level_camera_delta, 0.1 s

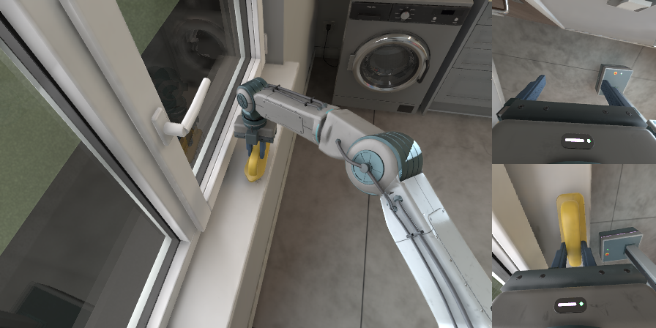R -39 736 535, -4 99 -14, 96 0 -27, 25. L -280 500 -924, 0 100 0, 18 0 98, 110. Camera 1788, -8 83 56, 100 10 0

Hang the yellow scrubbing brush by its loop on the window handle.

R500500500500500500475 L500500500500500500500
